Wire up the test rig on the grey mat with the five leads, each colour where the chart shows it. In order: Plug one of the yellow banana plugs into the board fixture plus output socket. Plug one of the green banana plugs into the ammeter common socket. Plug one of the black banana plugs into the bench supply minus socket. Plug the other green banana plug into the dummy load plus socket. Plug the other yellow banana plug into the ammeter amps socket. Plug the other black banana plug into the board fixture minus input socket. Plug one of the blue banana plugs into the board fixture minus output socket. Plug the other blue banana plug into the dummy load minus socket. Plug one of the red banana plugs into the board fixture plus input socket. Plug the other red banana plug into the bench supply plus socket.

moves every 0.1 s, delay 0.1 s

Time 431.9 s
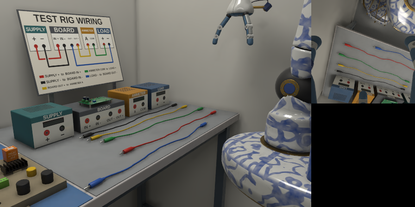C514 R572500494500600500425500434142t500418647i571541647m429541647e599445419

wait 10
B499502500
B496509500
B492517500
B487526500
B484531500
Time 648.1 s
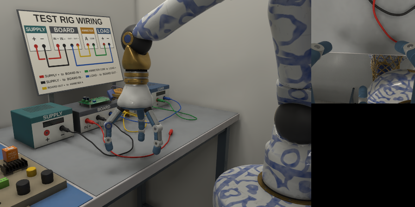C514 R483560402498599488594506535111t500437646i556532647m445532647e551465378

R500493500t500504500i490494500m511494500
R500496500t500506500i490494500m511494500
Rt500508500i490494498m511494496
Rt500509500i490494494m510494492
Rt500509500i490494490m511494488
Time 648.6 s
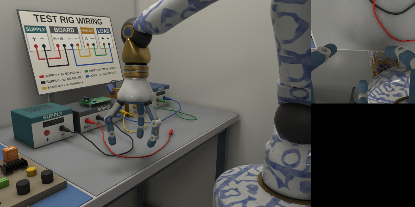C514 R483557402498599488594506535083t500445646i541524647m461523646e552464378

Rt500509500i489494488m510494490
Rt500511494i490494491m510494493
Rt500512490i490495495m508495497
Rt500512487i497499498m502499499
Rt500511491i496498499m503498499
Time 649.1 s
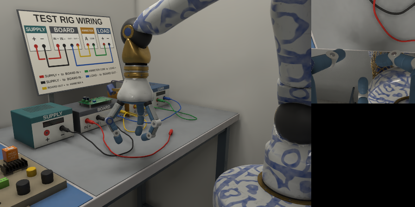C514 R483557402498599488594506535047t500461642i525514633m476514633e552464378

Rt500509495m502499500
Rt500507499m502499500
Rt500499502m501499500
Rt500496502i495497498m505497498
Rt500498499i499499500m501500500
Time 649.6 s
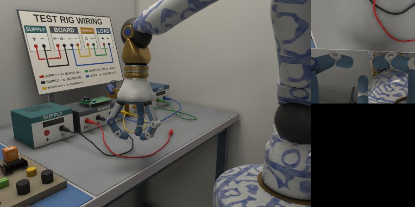C514 R483557402498599488594506535034t500474633i521513632m479512633e552464378

R501499503t500505498i498498500m502499500
R503499507t500505498i500500501
R507500515502500500500t500506498i496498498m504497498
R512502526505500500500t500504500i499500501m501500500
R517503537509500499500t500502499i497499499m503498499e505498503
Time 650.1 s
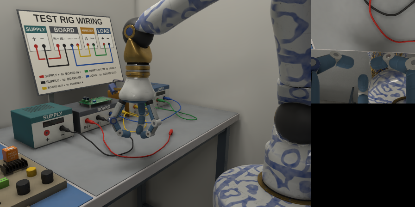C514 R484557405498599489594506535029t500476632i519511632m482510632e553464379

R522505547515500497500t500500501i501500501m499501501
R525507552519501496500t500501500i498499500m501499500
R526507555521501497500t500501501i501500501m498501501
R525508555522501497500
R524508553522501496500
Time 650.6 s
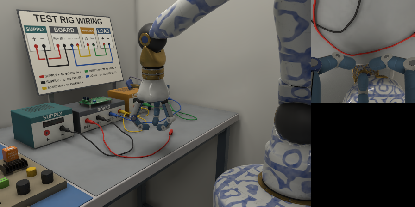C514 R496560430502599514594493534024t500478632i517510632m483509632e555463380

R521509547522501496500
R517511539521501496500
R512512529519501496500
R506511517515500497500
R503508508510500499500
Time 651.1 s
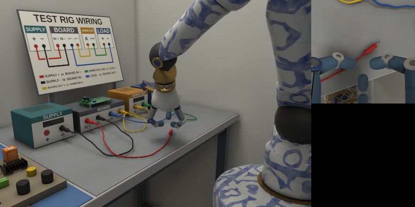C514 R506566453509588547593476526026t500479633i518510632m482510632e545469370

R501504502
R500501501502500500500
hold
hold
R501503501
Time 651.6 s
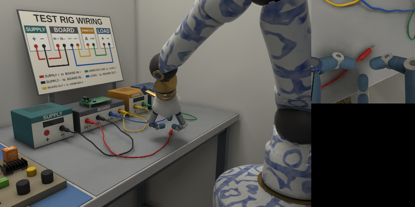C514 R507568455510583555593473524026t500479633i518510632m482510632e541473365

R502507502
R502512504
R503515505
R503515506499501499500
R502512505
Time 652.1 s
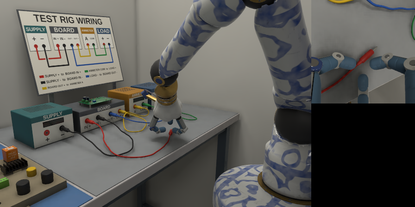C514 R508572457510583555593472524026t500479633i518510632m482510632e538474366

R501507504
R501504503
hold
hold
hold
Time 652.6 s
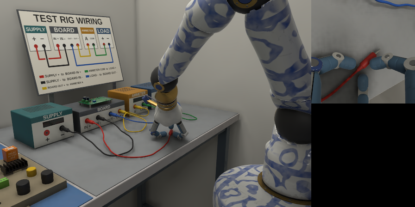C514 R508576459511583555593472523026t500479633i518510632m482510632e534476368

R500500500
Rt500503500i498499500m502499500
R500502500t500505500i496498500m504498500
R500503500t500505500
R500504500t500504500i496498500m504498500
R502504500t500504500i496498500m504497500
R502504500t500504500i496498500m504497500
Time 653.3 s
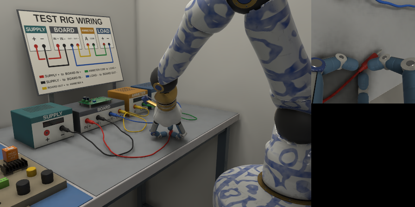C514 R508576458511583555593473524017t500483633i514508633m486509632e534476368

Rt500504500i496497500m504497500
Rt500505500i500499500m504497500
Rt500505500m504497500
Rt500505500i499500500m504497500
Rt500505500i500501500m499499500
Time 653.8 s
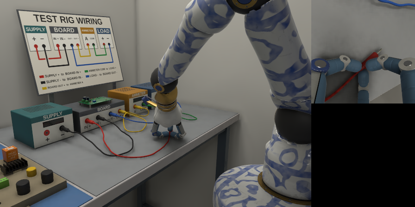C514 R508577458511583555593472524008t500489633i513506632m491506633e534476368

Rt500503498i495498498m504497497
Rt500503497i493497497m505496496
R501501502
R501495501t500504497m506495496
R499486500i495497498m507495495
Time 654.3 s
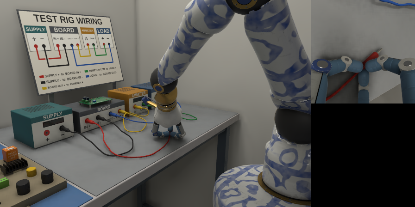C514 R508577458511583554593472524005t500491633i511506631m492506633e534476368

R495473498501497500500t500505496i496498498
R489465495501493500500t500506496i496498498m508494494
R473467489500488500500m508493493
R456475482500485500500t500507496i496498498m509493493
R445487478500483499500t500508495i495497497m510492492
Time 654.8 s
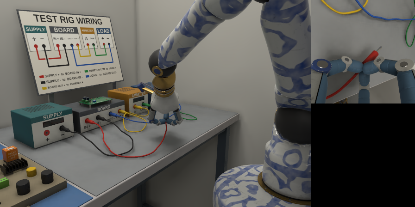C514 R502564456506583556590472532001t500491633i507504629m493506633e543471367

R442497476500482499500i494497496m511492491
R441501476500482500500t500509494m511491491
R441501475500482501500i494496496
R441501475499481501500
R441501476499481501500
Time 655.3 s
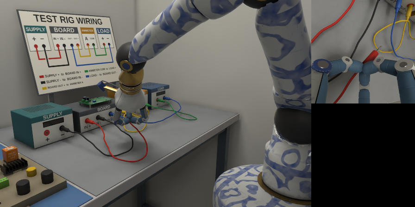C514 R472561444489583555576471558001t500492633i506504629m493507633e538474366

R442501476500482501500
R441501476500482501500
R442503478499481501500
R445505481499481501500
R454508488499481501500
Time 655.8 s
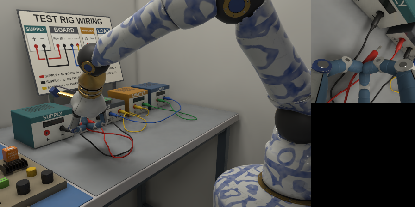C514 R441561432472583549553471580001t500492633i506503630m493507634e527480369

R465512495499483501500
R478512502500486501500
R488510504500490501500
R495505503t500508494i495497496m510491491
R499501502t500507495i496498497m509492492
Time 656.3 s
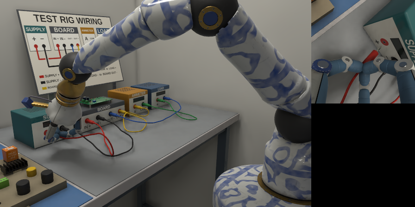C514 R424566429461583540530471591001t500492633i506503630m493507634e519485377

Ri496498498m509492493
hold
hold
hold
hold
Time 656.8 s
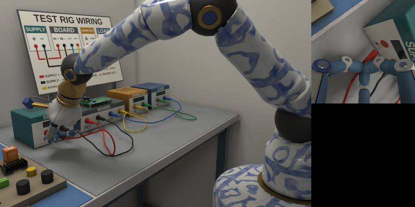C514 R424566429460583539529472591001t500491633i506503630m493507634e519485377

hold
R499499500
R499498501
R498498501
R498498501500500501500
R498500502
R499501504
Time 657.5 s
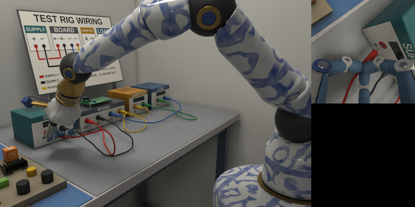C514 R423566430459583539530472591001t500491633i506503630m493506634e519485378

R499503505
R499503505
R499503504
R499503503
R497501503
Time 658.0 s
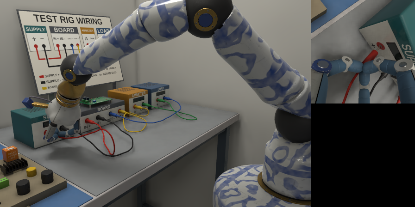C514 R422567432459582539530472591001t500491633i506503630m493506634e518486379

R496500503
R495499503
R495499504t500508494i495497496m510492491
R495499505t500509494i494497496m511491491
R495499505t500510493i493496495m512491489
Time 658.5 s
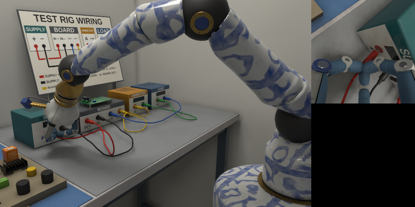C514 R421567433459582539530472591001t500491633i506503630m493506634e516487380

R494500505
R494500506
R494500506
R494500506
R493500507
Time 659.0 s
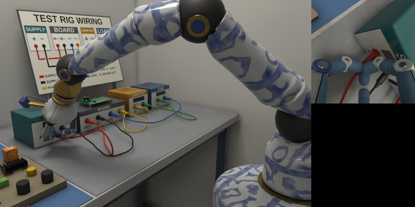C514 R419567434459583539529472591000t500491633i506503630m493506634e515488381

R492500508
R492501508
R491501509
R490501510
R490501511
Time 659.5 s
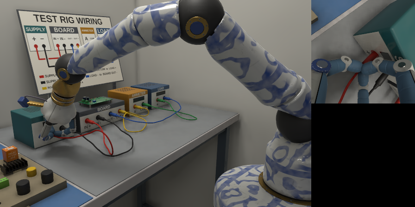C514 R418567434459583539529472591002t500490633i505503629m491506634e514489382

R490502511
hold
R491502510
hold
R492502509t500511493m516492490
R496502506t500506495i501500499m511495493
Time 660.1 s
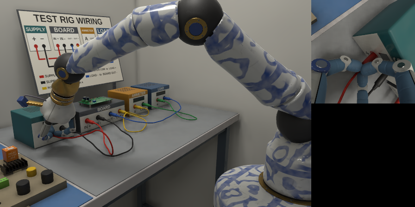C514 R418566434459583538529472591002t500489633i504502629m489505633e514489383

R501501503t500496498i509505502m500502497
R502501502t500489500i515509504m492506499
Rt500488500i516509504m490507499
R501499500i515509504m491506501
R501496499t500496500i513508503m496503501
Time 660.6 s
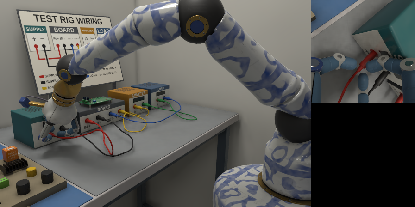C514 R419567435459582539530472591022t500479633i513508630m483510632e515488382

R504490498i512507503
R507483496500500499500i511506503
R514470489t500501500
R522459481i503501501
R530454475i496497500
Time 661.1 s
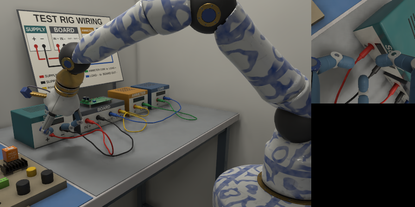C514 R423558431459582539529471591036t500477633i527516634m480512633e520484379

R534455472i494496499
R532462474i494497499
R527471479
R519481486
R512488490i499499500
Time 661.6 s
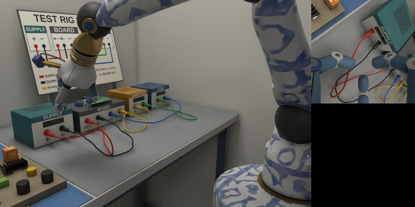C514 R438539419458582539529472591031t500477633i521512633m480512633e540470375

R505494495
hold
hold
hold
hold
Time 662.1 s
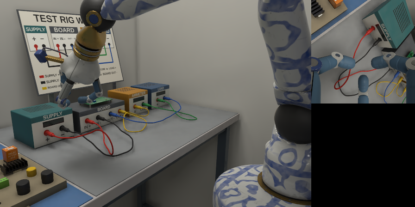C514 R440536417459582539530471591030t500477633i520511633m480512633e543468375

hold
hold
hold
hold
hold
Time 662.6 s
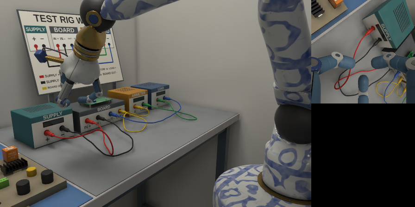C514 R440536417459582539530471591030t500477633i520511633m480512633e543468375

done
